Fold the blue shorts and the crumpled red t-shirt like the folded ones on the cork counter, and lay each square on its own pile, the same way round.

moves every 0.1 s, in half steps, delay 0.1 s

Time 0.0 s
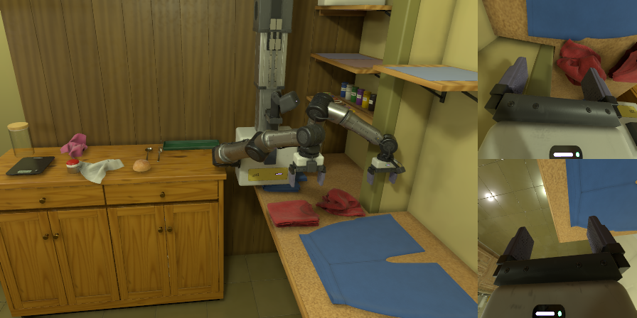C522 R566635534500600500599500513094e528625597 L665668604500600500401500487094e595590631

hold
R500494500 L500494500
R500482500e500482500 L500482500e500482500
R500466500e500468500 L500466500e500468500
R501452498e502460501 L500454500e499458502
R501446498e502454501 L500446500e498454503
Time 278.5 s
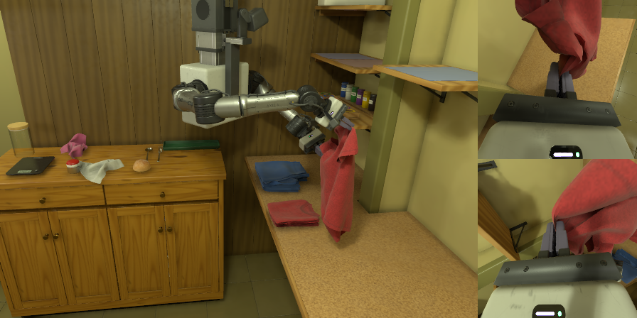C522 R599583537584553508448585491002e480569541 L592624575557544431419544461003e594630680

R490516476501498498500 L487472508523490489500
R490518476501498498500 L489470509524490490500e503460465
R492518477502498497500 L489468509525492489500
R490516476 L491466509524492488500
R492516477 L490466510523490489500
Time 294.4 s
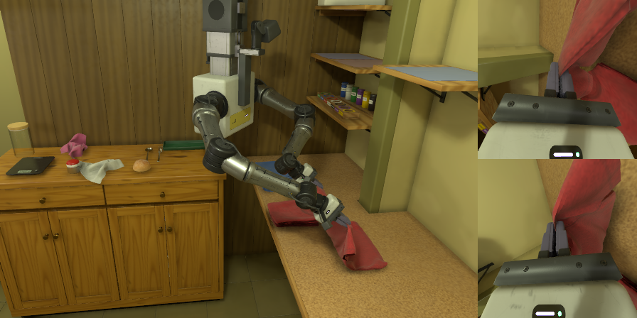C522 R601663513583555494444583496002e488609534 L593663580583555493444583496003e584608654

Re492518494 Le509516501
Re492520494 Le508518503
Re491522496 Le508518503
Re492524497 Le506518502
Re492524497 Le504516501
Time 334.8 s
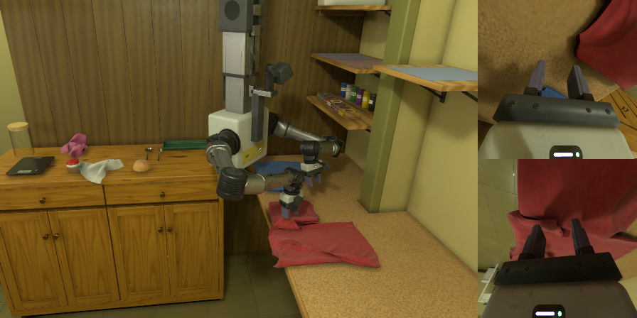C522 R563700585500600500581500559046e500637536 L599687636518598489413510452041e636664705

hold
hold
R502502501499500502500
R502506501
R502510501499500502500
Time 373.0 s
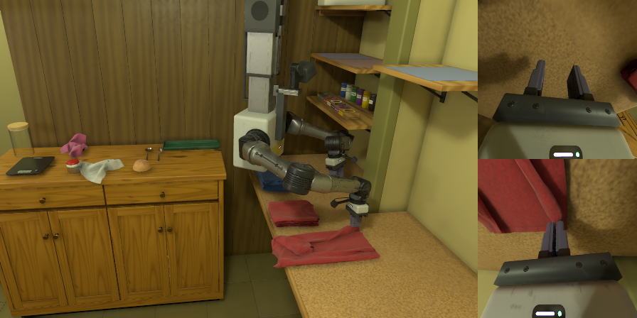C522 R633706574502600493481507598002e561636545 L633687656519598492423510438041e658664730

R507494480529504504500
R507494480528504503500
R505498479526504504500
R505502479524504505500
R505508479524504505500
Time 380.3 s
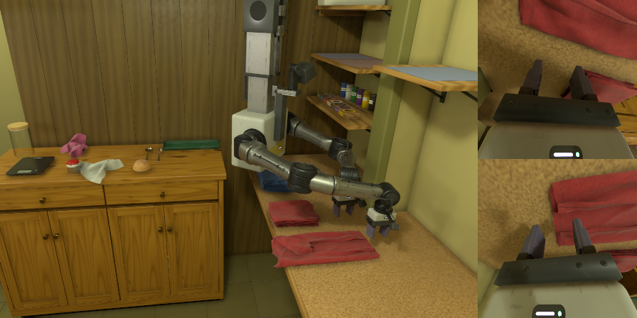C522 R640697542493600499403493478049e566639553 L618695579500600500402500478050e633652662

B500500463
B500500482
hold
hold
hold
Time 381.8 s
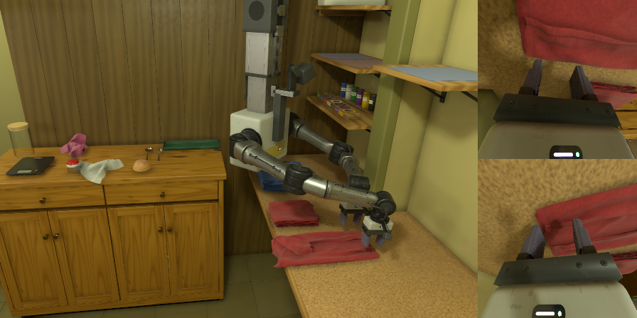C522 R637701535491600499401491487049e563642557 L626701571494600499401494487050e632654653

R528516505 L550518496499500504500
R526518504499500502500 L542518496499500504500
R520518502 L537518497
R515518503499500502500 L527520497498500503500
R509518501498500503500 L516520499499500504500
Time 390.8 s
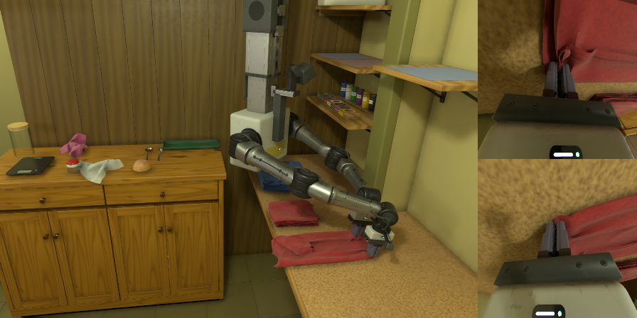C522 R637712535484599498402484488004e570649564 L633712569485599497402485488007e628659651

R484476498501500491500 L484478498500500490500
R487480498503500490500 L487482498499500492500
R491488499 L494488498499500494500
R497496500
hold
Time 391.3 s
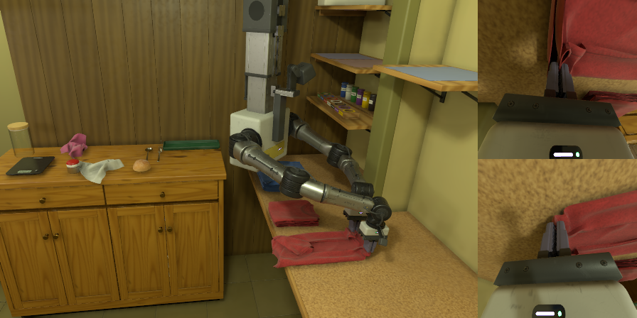C522 R633707535492600499401492487004e559645555 L629707568493600496401492488004e630656652

hold
hold
hold
R494494498501500496500 L494494501498500496500
R488486499500500493500 L488486499497502493500
R484478496500500493500 L484480496497502493500
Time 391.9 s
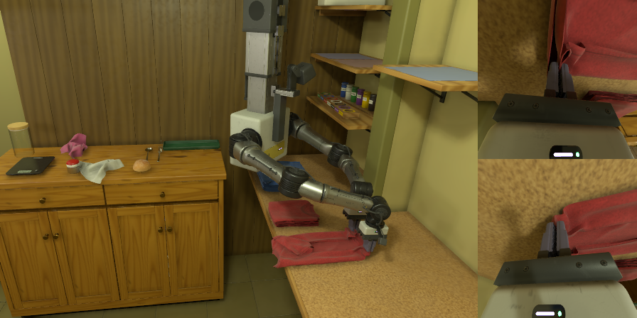C522 R633706535494600499401494487004e558644555 L629706569495600495401494488004e631656652

R484476496502500494500 L481476496499502494500
R481474496502500494500 L481472496500502493500
R480472498502500494500 L478472496497500493500
R478472496500500493500 L478474496497500493500
R478474496500500493500 L480474498497502493500
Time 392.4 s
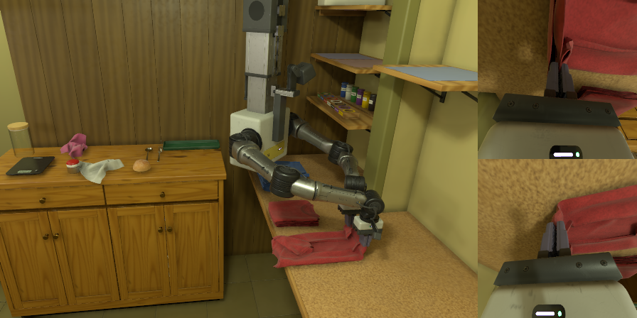C522 R627699534500600500401500487004e549641549 L623699567501600493401500490004e631653652

R481476496502500494500 L481474496499502494500
R484478498502500494500 L482478497499502494500
R487482498502500494500 L487482498497502493500
R491486499501500496500 L491488499497500493500
R496494499
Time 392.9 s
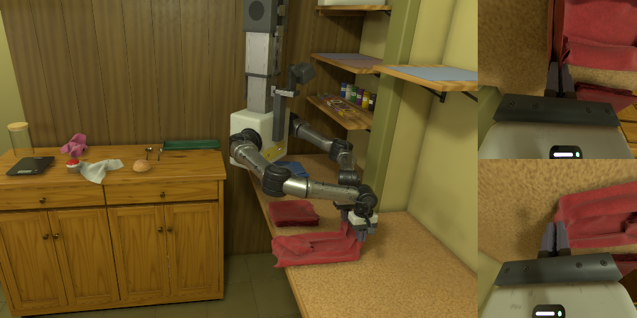C522 R623693533506600501401506487004e540638545 L619693567507599491401506491004e631649651

L498498499
R500500500
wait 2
B495495500
B486487500
B476477500
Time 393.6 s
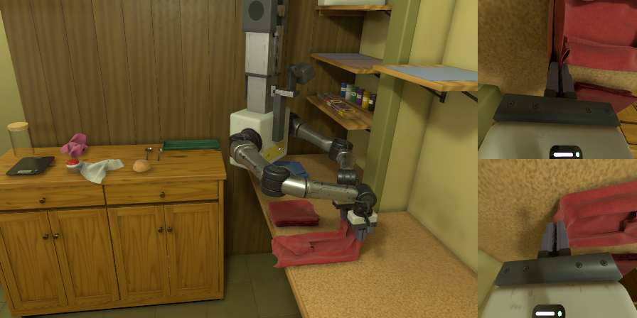C522 R622692533506600501401506487004e539638545 L618693566508599491401507491004e630649651

B468469500
B462463500
B457459500
B455457500
L499500502 B456457500
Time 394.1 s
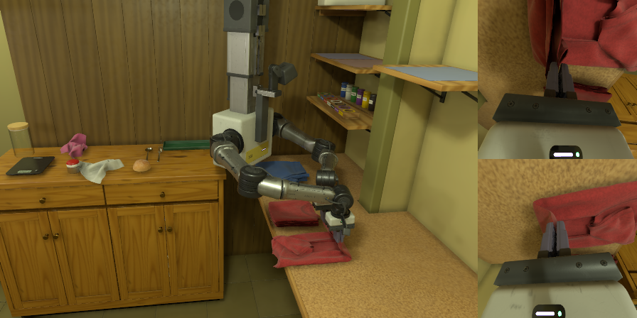C522 R598692530506600501401506487004e514638542 L593693563507599491401507491004e605649648

B459460500
B464465500
B471472500
B479480500
B489490500
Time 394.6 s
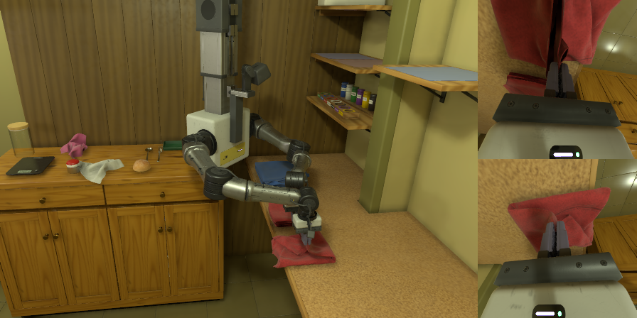C522 R568693526506600501401506487004e485638538 L563693559507599491401506491004e576649644

hold
hold
hold
hold
hold
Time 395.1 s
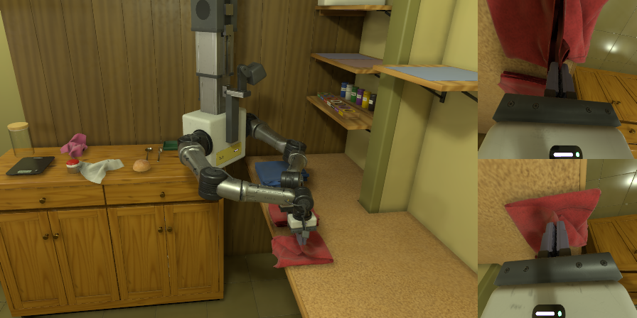C522 R565692525506600501401506487004e482638538 L561692559507599491401507491004e573649643

hold
hold
hold
R502500501 L502500501
R508500503 L506500505 B500499498
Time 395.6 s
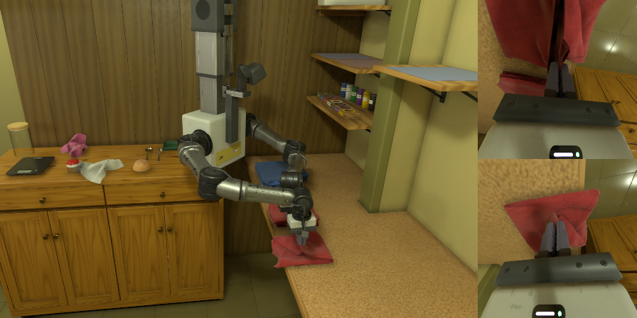C522 R565692525506600501401506487004e482638538 L560693559507599491401507491004e573649643

R519500508500498500500 L517500507500498500500 B498498495
R531500512500496500500 L526500511500496500500 B496497491
R539502521500494500500 L533500519500494500500 B495495488
R548500522500494500500 L540500519500494500500 B494493485
R557498524500494500500 L550500523500494500500 B493493482
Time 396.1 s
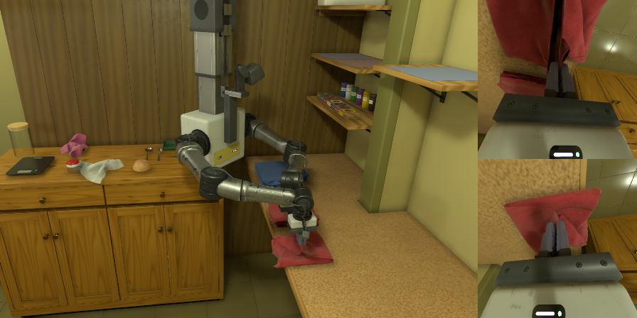C522 R565693526506600501401506487004e483638540 L561693560507599491401506490004e574649644

R563500528500492500500 L555500527501492498500 B492492480
R569502535498492499500 L558502532501492498500 B492491479
R571500531498492499500 L559500530500492500500 B491491479
R571498531501492498500e572498544 L559500530500490500500 B491491478
R569500535501492498500 L560500533500490500500 B492490479
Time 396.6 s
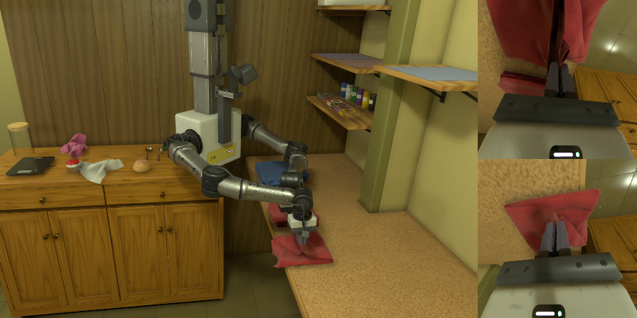C522 R565692525506600501401506487004e484640547 L561693559507599491401507491004e575650643

R565498529498492499500 L555500530500492500500e539494535 B493491480
R559500528498492499500 L550500526500494500500 B494492481
R552502527500494500500 L544500524500494500500 B495493484
R542500520500494500500 L538500520500494500500 B495494487
R533500516 L528500515 B496495490
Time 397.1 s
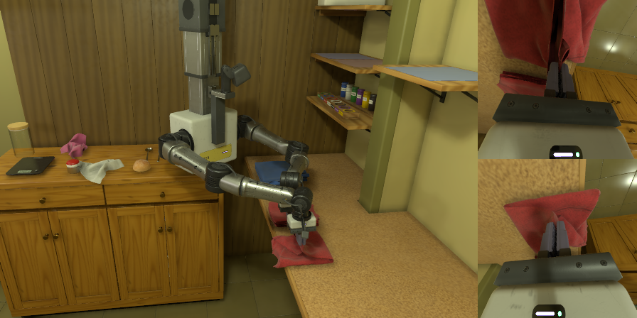C522 R565693525506600501401506487004e487641557 L560693559507599491401506491004e576650643

R520500510 L517500510 B498497493
R510500503
R504500501500498500500 L504498501
hold
hold
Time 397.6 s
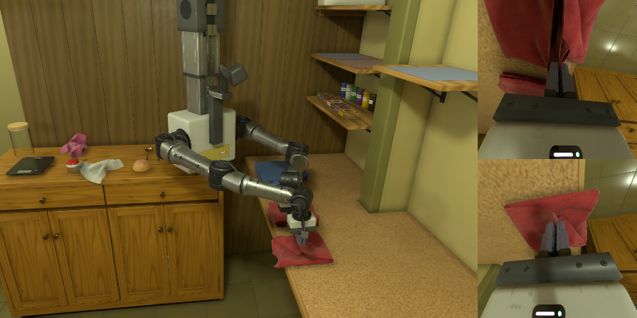C522 R565692525506600501401506487004e490642563 L560693559507599491401506491004e576650643

hold
hold
hold
R496504499501500491500 L496504499500500490500
R491508499502500480500 L491506499500502480500
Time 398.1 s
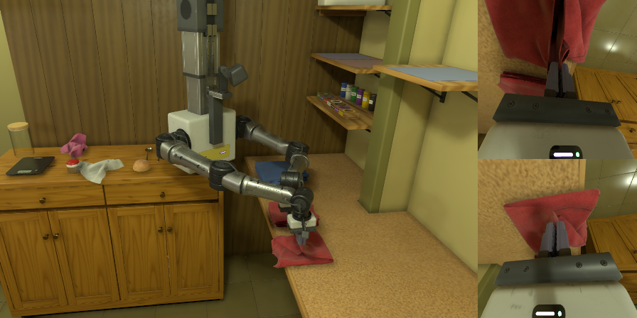C522 R565693526506600501401506487004e490642563 L560692559507599491401506491004e576650643

R484510496503500475500 L484510496500502476500
R484508496503500475500 L482510497502500477500
R482510497503500475500 L482512497503500475500
R482512497503500475500 L482512497501502474500
R481514496505500476500 L481514496500502476500
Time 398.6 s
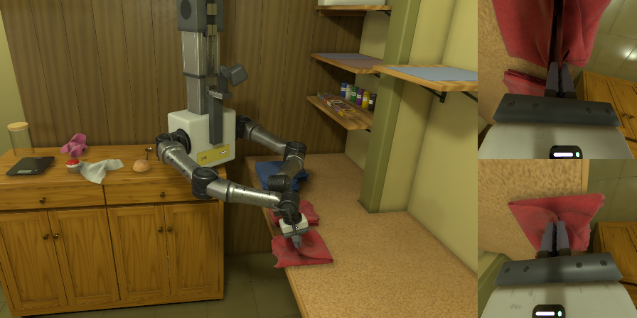C522 R561695525526597503404526487004e472645549 L557695558527596492404527492004e572649639

R482514497505500476500 L482514497502502477500
R485516497503500475500 L482516497502502477500
R484516496503500475500 L484518496500502476500
R481522496503500475500 L484522496500502476500
R482524497503500475500 L482524497502502477500
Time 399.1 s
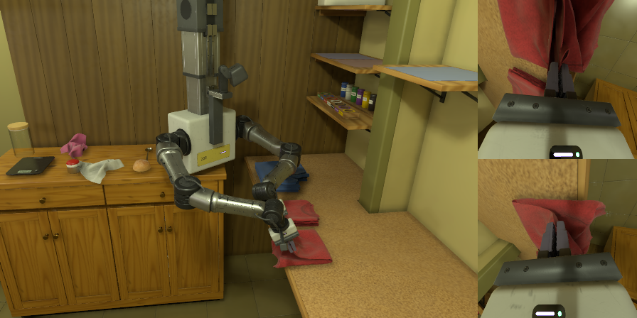C522 R557699524547588506413547488004e457651543 L552699557548587492412548495004e566649634

R485524497503500475500e454528492 L482524497503502475500
R486522495503500475500 L487522498501502474500
R488518496503500475500 L491518496500502476500
R492512497504500478500 L492512497502502477500
R497506498502500487500
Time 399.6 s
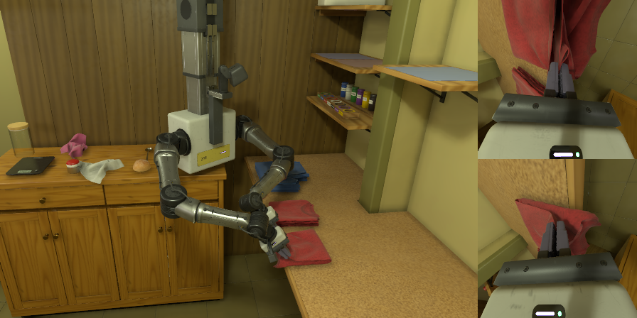C522 R552705523565575508425566490004e444660541 L548705556566574492425566497004e557652629

L500500500501500496500
R502500501500500497500
R502500501 L500500500
hold
hold
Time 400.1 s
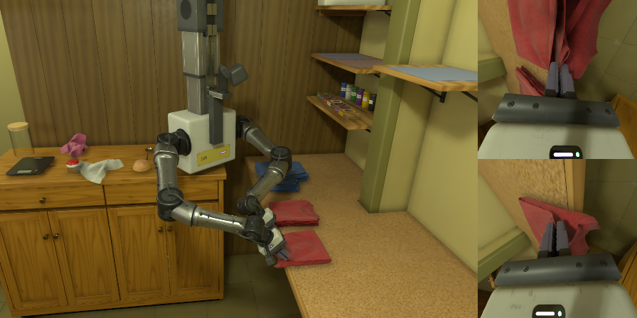C522 R552706523570571509430571491004e442662541 L548706556571570493430571498004e555652627

hold
R502500501
R502500501
R502500501
hold
hold
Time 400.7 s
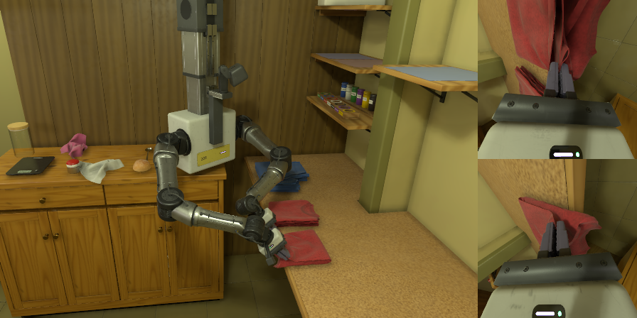C522 R552706523570571509430571491004e442662541 L548706556571570493429571498004e555652627

R496500499502500497500 L496500499500500497500
R491502499502500494500 L491502499500500493500
R485502497500500493500 L487504498500502490500
R485502497500500493500 L486502499501502491500
R490502497501500491500 L488500499500502493500
R491500499501500491500 L491500499500502493500
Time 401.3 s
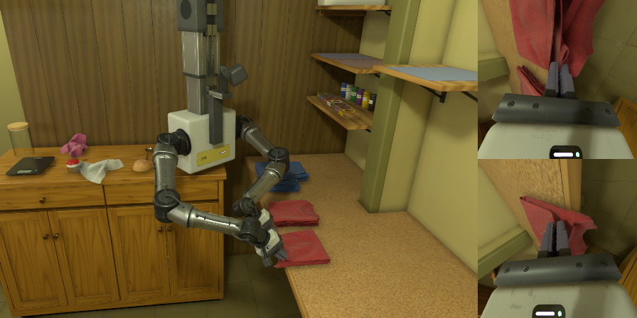C522 R550706522573567510433574491004e438664541 L545706556575566493434575499004e552652626

R493500500 L494502501
L496500499
R500500500
hold
hold
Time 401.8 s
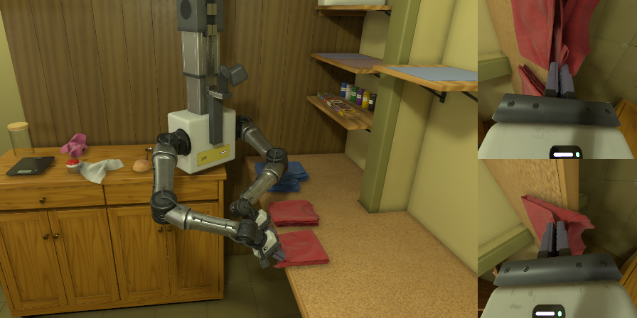C522 R548706522576564510436576492004e436665541 L544706556577564492436577499004e551653625

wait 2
R500500500500500497510 L500500500500500497510
R500500500500500497511 L500500500500500497511
R498500499500500497500 L497500500500502497500
R498498499501500496518 L497500500500502497519
L498498499501502496500
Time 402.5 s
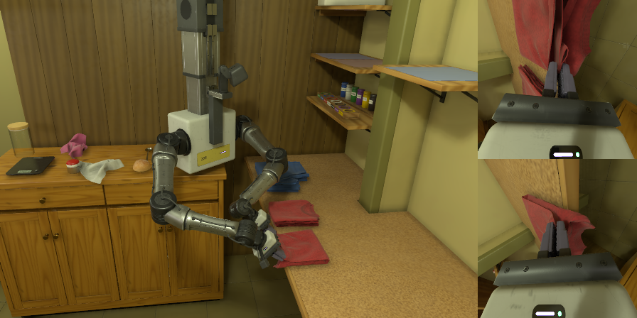C522 R548706522577563510437577492004e435666541 L544706556577563491437578499012e550653625

R497500500501500496517 L498498499501502496510e494492495
R496500499500500493500 L496500499500502493500
R491502499503498490508 L490502500500502490508
R484504498504498488500 L483504500501504488500
R478506496502498487508 L478506499501504486508
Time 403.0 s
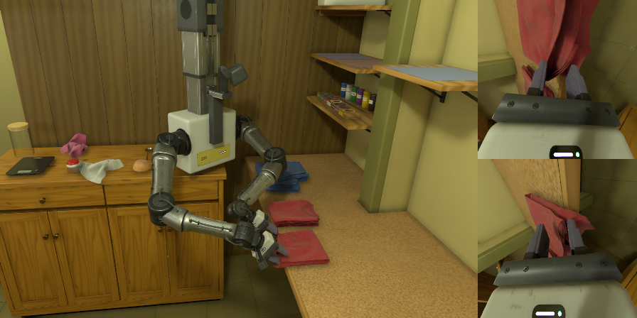C522 R547706522580558511442581492038e433668542 L542706556581558490442581501039e548652624

R476506495502498487500 L477508498501504486500
R476508495502498487508 L477508498501504488507
R476508495502498487500 L477506498501504488500
R478506496502498487508 L478508499502502487509
R482504497502498487500 L480506500502502487500
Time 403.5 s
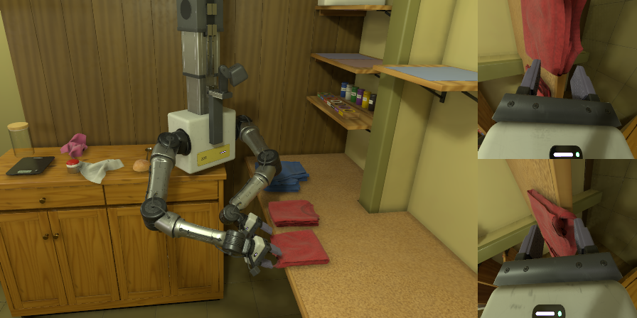C522 R540708520587547514454588493058e424677544 L536708555587547487453588504058e539655621

R487504498501500488500 L486502499501504488500
R494502498500500493500 L494500498500504493500
hold
hold
hold
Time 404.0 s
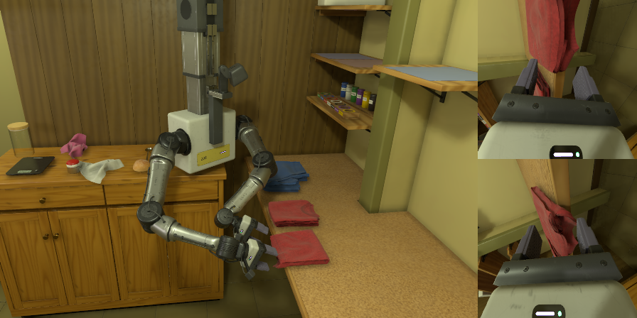C522 R538709520590541515460591493062e422680546 L533709555590540486460591506063e536656620

hold
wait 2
R499500502
hold
R498502499
hold
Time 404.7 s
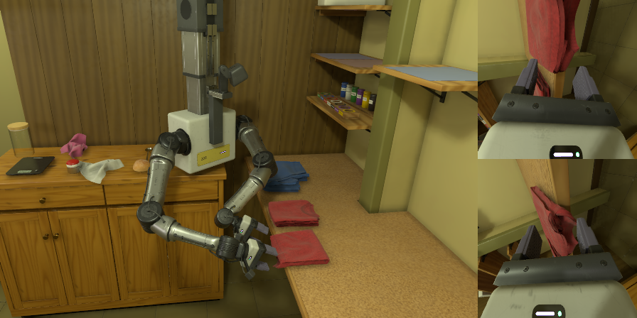C522 R538709520590541515460591493062e422680546 L533709555590541486460591505063e536656620

R500500500
R500502500501500498506 L500502500500500497505
R500504500501500496500 L500504500501500496500
R502506501499500494511 L500508503501500496511
R503508500500500493500e502510504 L502510501500500493500
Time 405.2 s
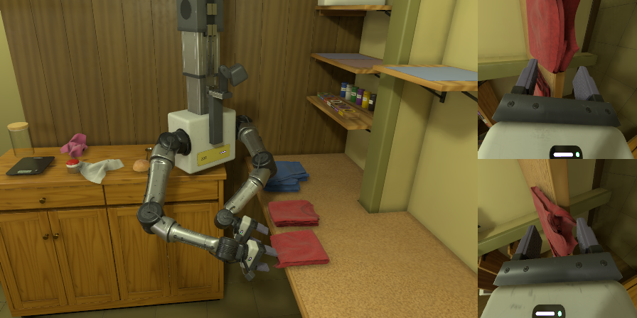C522 R538710520591539515462592494066e422681547 L533709555591539486462592506066e536656620

R503510500502500494508e503512507 L502510501500500493508
R502512501502500494500e503516510 L502510501502500494500
R503512502500500493506 L502510501502500494506
R503510500500500493500 L502512501500500493500
R503508500502500494505 L502510501499500494506
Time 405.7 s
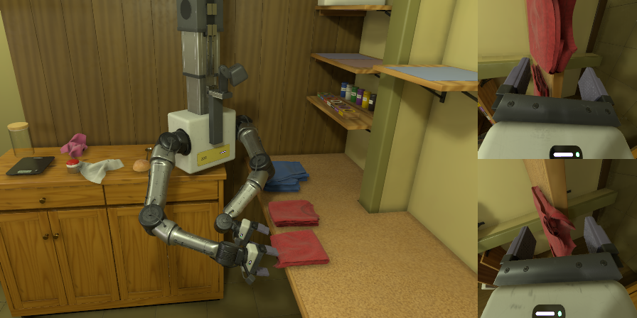C522 R539713520593533515468594494084e423685549 L534712555593533486468594507085e533659620

R503506500502500494500 L504506501501500496500e497518500
R506506502499500494500 L507504500502500494500e500516503
R510504503 L510504503501500496500
R516502502500500497500 L515504503500500497500
R523502502502500497500 L523502502500500497500
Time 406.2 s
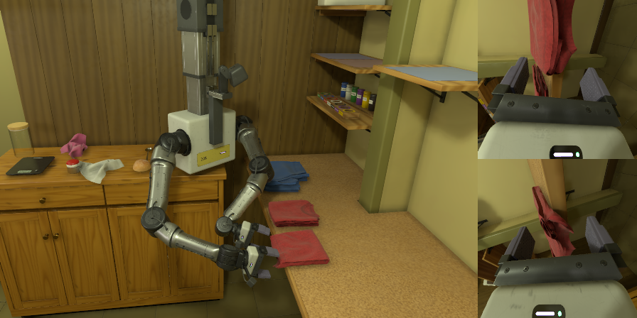C522 R540714520594529516472596494089e425689551 L536714556595529486472596507091e533662621

R529502504502500497503 L528502503
R529502504500500497500e531514512 L530502502500500497500
R529502504500500497500e531516515 L530502502501500496503
R529502504 L529502504
R525502503500502497504 L526502504501500498500
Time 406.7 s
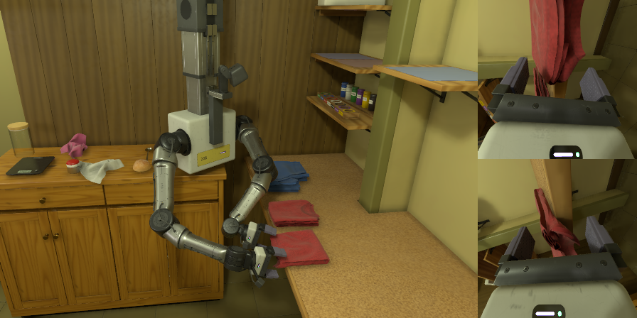C522 R548715521595526516474597495092e432692553 L543715556596526486475597507091e537662622

R520500502 L520500502500500497500
R512502501501500498500 L510500503
hold
hold
hold
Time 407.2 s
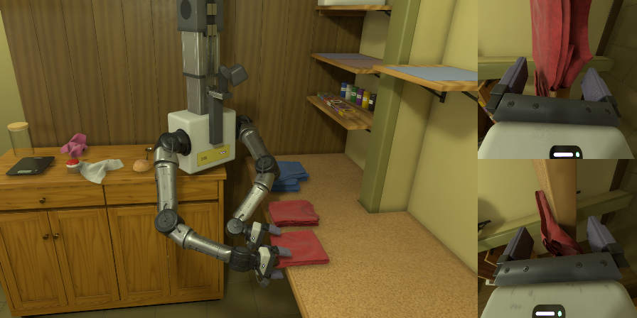C522 R552715522596524516476597496093e437693555 L547715557596525486476597507094e540662623

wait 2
R500496500500500500496 L500496500500500500496
R500490500500500500491 L498490499500500500491
R498486499 L498486499
R498484499500500500486 L500486500500500500487
R497486500 L500486500
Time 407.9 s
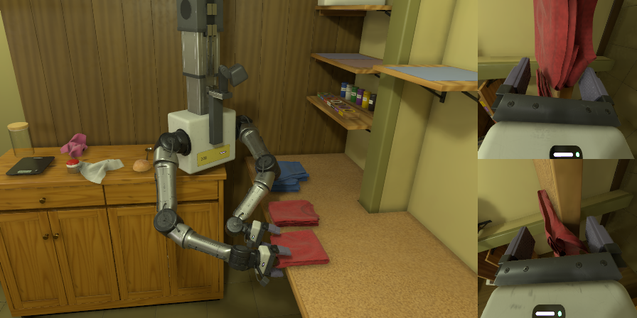C522 R551713522596524516476597496085e436692554 L547713557596525486476597507081e540660623

R499486502500500500494 L498488499500500500494
R497488500 L496490499
R496490499500500500494 L496490499500500500494
R494492498 L496490499
R494492498500500500494 L496492499500500500494
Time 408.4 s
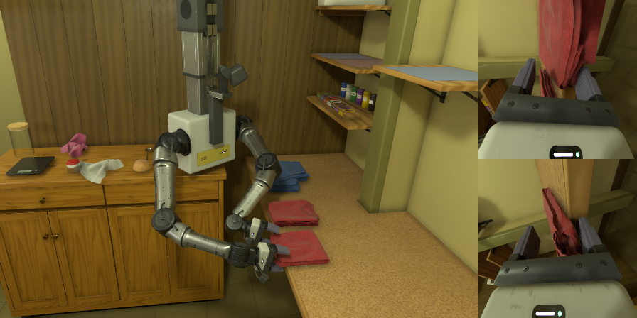C522 R551710522596525516476597496068e435691553 L546709557596525486476597507069e541658622

R496492499 L496492499
R497492500500500500496 L496492499500500500496
R500490500 L497490500
R500490500500500500496 L500490500501500498496
R500492500 L503492500
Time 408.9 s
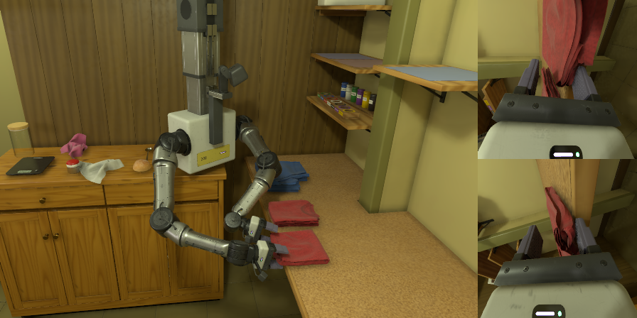C522 R550707522596525516476597496054e433690552 L545707557596525486476597507055e541657622

R503494500 L503494500
hold
R504498501500500500497 L504500501500500500497
R506500502 L507500500
R509502501 L509500501
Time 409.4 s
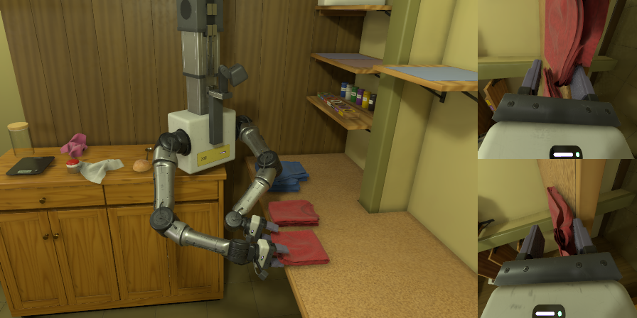C522 R550706522596525516476597496051e433689552 L546706557596524486477597508052e542656622

R509502501 L509502501
R509500501500500500497 L509502501500500500497
R507500500 L507502500
R507502500 L506500502
L504500501
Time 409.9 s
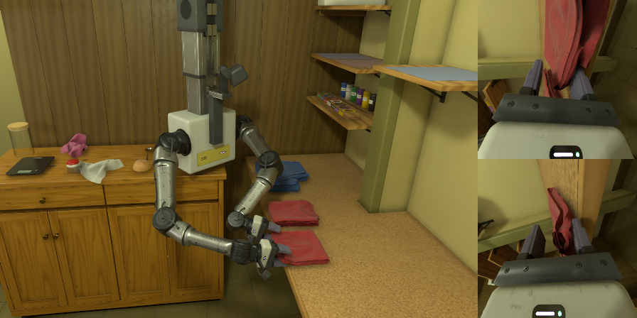C522 R553706522596525516476597496048e436689552 L548706557596524486477597508049e543656623

hold
hold
hold
hold
R500504500500500500489 L500506500500500500489
R497510500500500500478 L497510500500500500478
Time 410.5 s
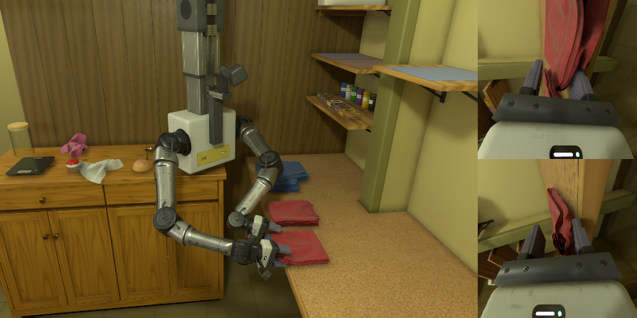C522 R553707522596525516476597496048e436689552 L548706557596524486477597508049e544656623

R497514500 L497512500
R497514500501500498469 L497516500499500502467
R497512500e500502503 L497520500
R497512500500500500490 L497514500500500500471
R498508499497500500490 L498510499
